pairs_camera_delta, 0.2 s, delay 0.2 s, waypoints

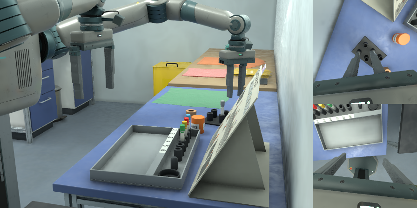R -174 -42 1058, 1 96 27, -49 24 -84, 128. L 299 -39 1412, 0 96 26, -93 10 -35, 36. Base. Camera 472, -1 -96 -27

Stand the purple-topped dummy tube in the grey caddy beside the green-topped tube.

R: position x=+0 y=+0 z=+0 rotation rx=+0.0 ry=+0.0 rz=-0.1 | L: position x=+23 y=-7 z=+27 rotation rx=+0.5 ry=+0.1 rz=-0.7
